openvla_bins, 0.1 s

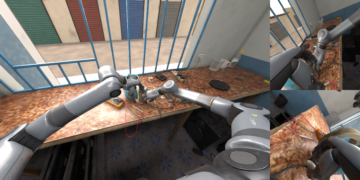R 101 87 735, -21 51 84, -97 -2 -23, 43, tips 17 17 124, 26 77 125, 6 77 124, -13 40 67. L 15 32 531, 27 77 58, -60 61 -52, 62, tips 17 -8 124, 27 -86 125, 6 -86 124, -13 -40 67. Camera 573, 0 -76 -65

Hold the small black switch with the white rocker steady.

128 129 129 128 128 128 115 128 128 128 128 128 128 128 128 128 128 128 128 128 128 128 128 128 128 165 128 128 128 128 128 128 128 128 128 128 128 128
